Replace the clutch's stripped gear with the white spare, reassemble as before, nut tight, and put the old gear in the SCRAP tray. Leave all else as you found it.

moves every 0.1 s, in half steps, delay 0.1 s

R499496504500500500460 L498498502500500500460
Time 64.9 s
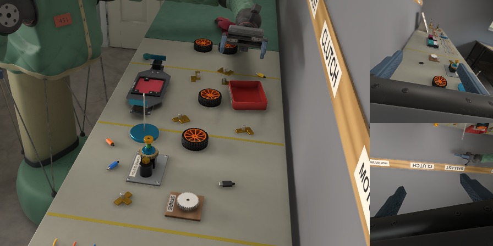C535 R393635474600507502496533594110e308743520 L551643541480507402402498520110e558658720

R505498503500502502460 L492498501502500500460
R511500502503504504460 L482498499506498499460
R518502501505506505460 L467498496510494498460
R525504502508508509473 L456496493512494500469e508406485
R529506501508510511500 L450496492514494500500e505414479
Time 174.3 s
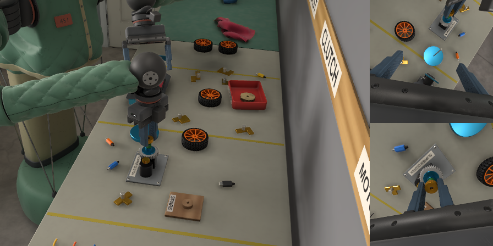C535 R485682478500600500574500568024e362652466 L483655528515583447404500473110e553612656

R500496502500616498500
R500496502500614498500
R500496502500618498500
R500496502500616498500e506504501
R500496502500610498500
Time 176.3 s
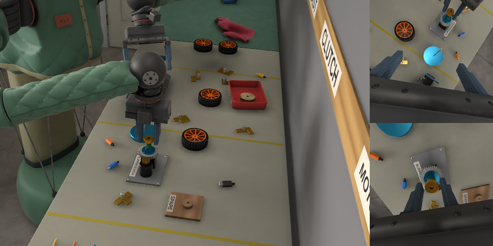C535 R485682478500600500600500502033e362653466 L483655528515583447404500473110e553612655

R500496502498386500500
R501496504498386500500
R501496504500384500500
R498498502500384500500
R498496502500384500500
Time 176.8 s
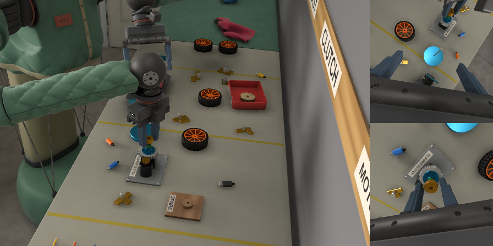C535 R485682478500600500550500587033e362652466 L483655528515583447404500473110e553612656

R499496504500386500500
R501496504500384500500
R500496502500386500500e508498501
R500496502500386500500
R498496502500384500500
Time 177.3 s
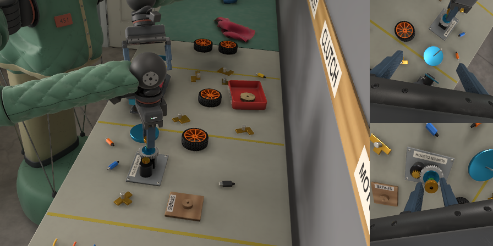C535 R485682478500600500450500587033e362651465 L483655528515583447404500473110e553612656

R499498504500388500500
R500496502498386500500
R500496502498386500500e510496500
R501496504500382500500
R499496504500384500500
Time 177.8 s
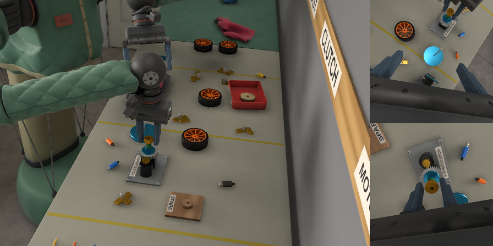C535 R485682478500600500400500503033e362650465 L483655528515583447404500473110e553612656

R498496502500384500500
R500496502500386500500
R500496502500386500500
R501496504500390500500
R499496504500396500500e508500501
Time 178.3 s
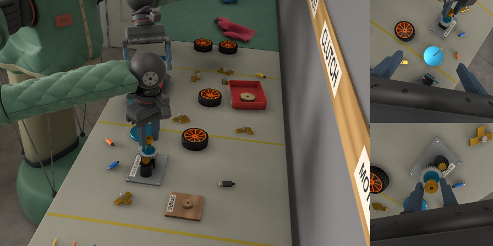C535 R485682478500600500445500416033e362650465 L483655528515583447404500473110e553612656

R501496504498416500500
R500496502498440500500
R500496502500468500500
R498496502
R498496502500498500500
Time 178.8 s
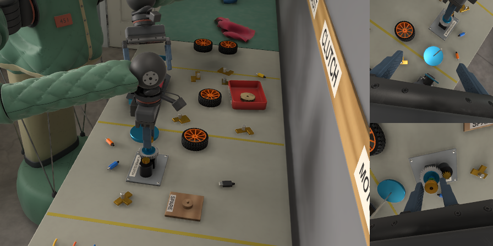C535 R485682478500600500489500401033e361649465 L483655528515583447404500473110e553612656

R499496504500500500487
hold
hold
R500498502
hold
R500498502498500500495
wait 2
R500498502498516500500
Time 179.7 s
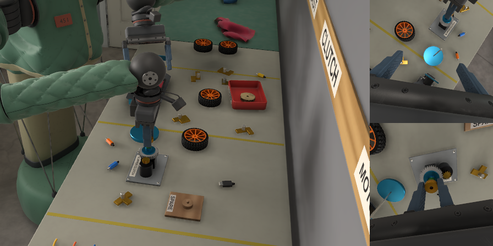C535 R485682478500600500489500401024e361649465 L483655528515583447404500473110e553612656

R500498502498536500500
R500498502500560500500
R500498502500576500500
R500498502500586500500e508500501
R500498502500592500500
